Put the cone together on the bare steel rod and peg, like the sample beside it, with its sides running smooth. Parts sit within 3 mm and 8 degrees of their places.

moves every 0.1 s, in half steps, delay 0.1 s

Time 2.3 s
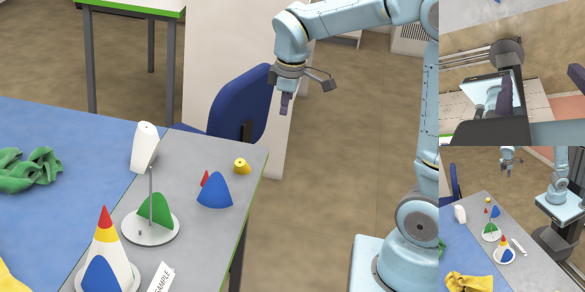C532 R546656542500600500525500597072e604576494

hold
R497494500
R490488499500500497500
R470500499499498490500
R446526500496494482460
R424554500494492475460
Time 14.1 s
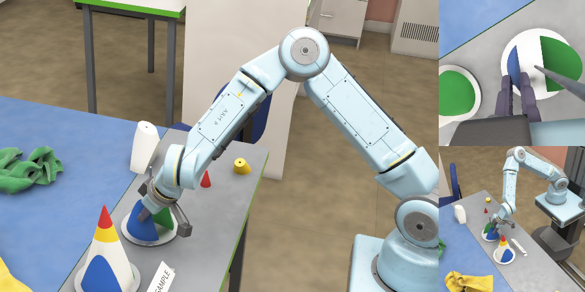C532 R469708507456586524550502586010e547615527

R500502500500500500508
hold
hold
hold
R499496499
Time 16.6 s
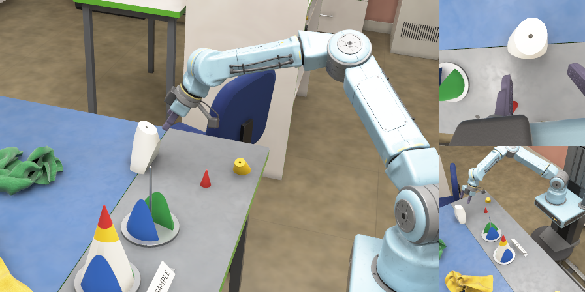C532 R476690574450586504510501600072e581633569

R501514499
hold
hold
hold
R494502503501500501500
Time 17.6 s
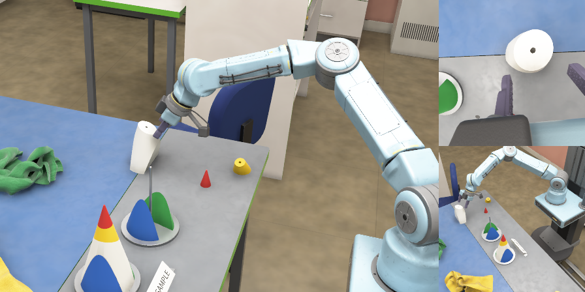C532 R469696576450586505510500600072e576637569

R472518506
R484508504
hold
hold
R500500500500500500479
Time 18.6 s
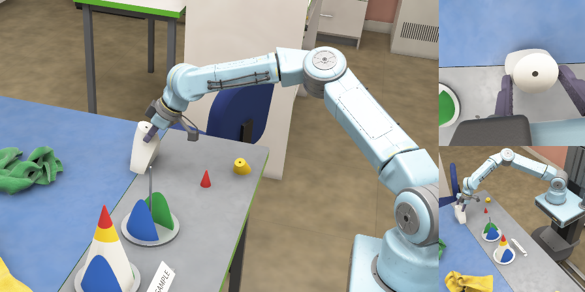C532 R464699577449586505510500600058e569642568

hold
R500494500500500500490
R500486500
R500470500
R500462500
R501466501
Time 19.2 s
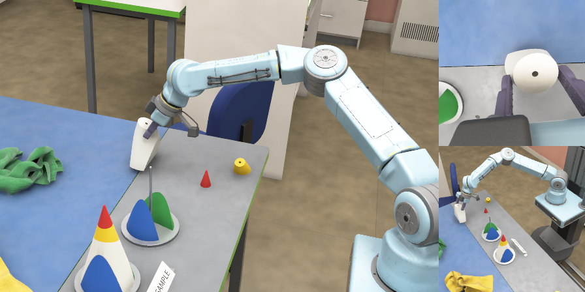C532 R464695577450586505510500600058e570641568

R501478501
hold
hold
hold
R500488500
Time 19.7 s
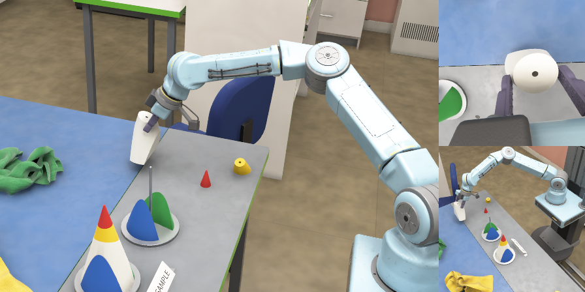C532 R464692577450586505510500600058e570639567

R500474500
R500446500501500501500
R499422499501498501500
R503404489501492501500e503480494
R504400473500484500500e504496501
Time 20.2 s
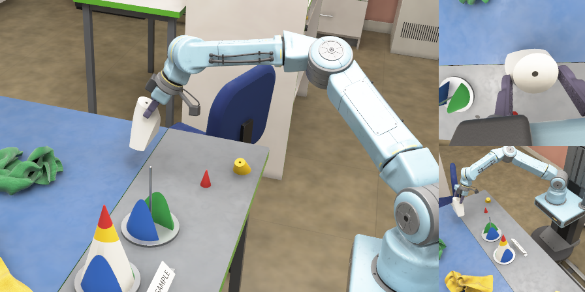C532 R464676576449586504507499600058e571634565

R513398445500468500500e504506507
R517398415500450500500e500514506
R524402397499438501500e492508500
R524414386499430501500e476518496
R529440378501428501500e460542497
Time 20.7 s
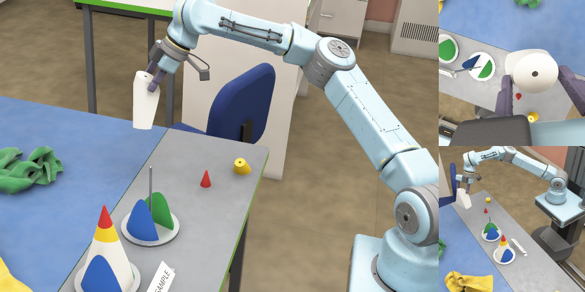C532 R469652557452586484468500595058e571635566

R529470381500428500500e449560494
R530490383499428501500e441566489
R529502381499428501500e438562480
R526520395500436500500e449552480
R523534412500446500500
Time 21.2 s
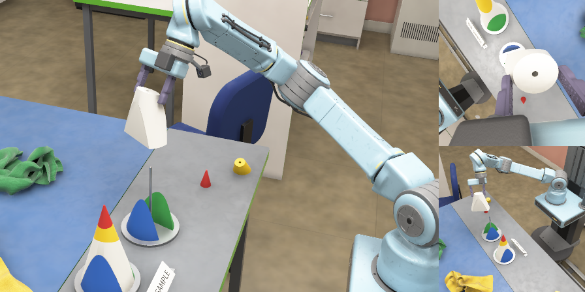C532 R477646525471586458417499555058e558649563

R517534443500466500500
R510526470500482500500
R506514489
hold
R500498500499500501500
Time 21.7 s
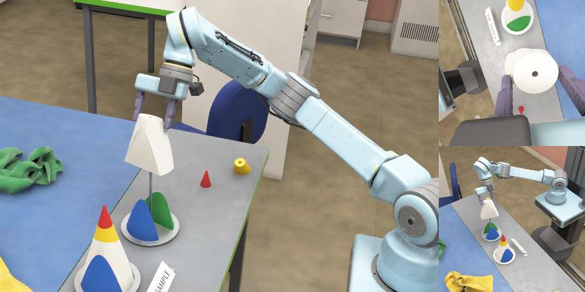C532 R481653515481587454406499535058e552656561

hold
R500500500
R500502500
R500506503
R500512503
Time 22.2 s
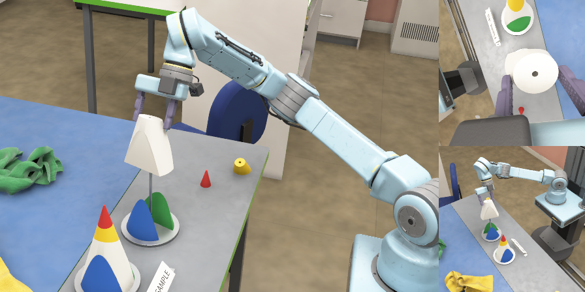C532 R480654515481586453406499535058e552657562

R501518501
R501518501
R501514501
R499514501
hold
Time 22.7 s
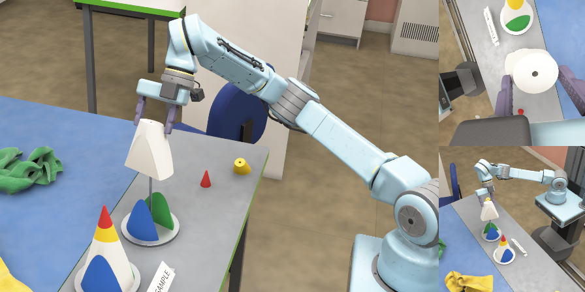C532 R481656515479586453406497535058e553660563

hold
R497504500
R499494501503502497500
R500492500
hold
R500494500
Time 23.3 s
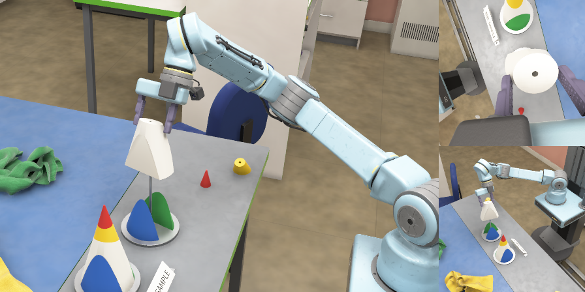C532 R481656515481586454407498536058e553658562

hold
hold
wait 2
R501500501
R501502501
R501502501
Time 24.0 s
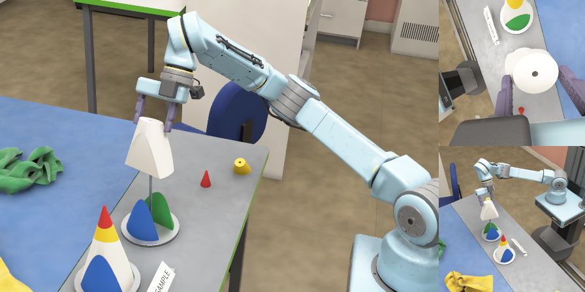C532 R481655516481586454407498536058e553658562

R500504500
R500504500
R500504500
R500504500
R500504500
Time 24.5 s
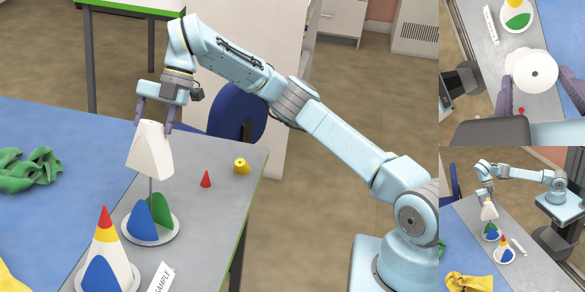C532 R481657516481586454407498536058e553659563

R500504500
hold
hold
hold
R500512500
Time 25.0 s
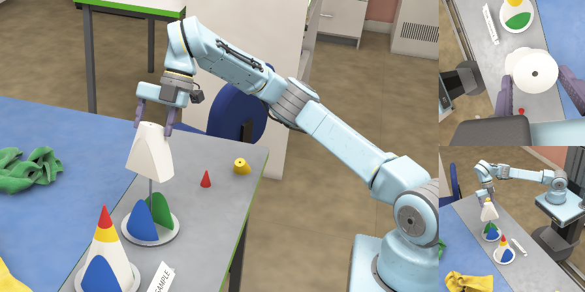C532 R481658516481586454407498536058e553660563

R499526499
R499542499500500500500e494538503
R497550497501500499500e493544501
R497556497
R500558497
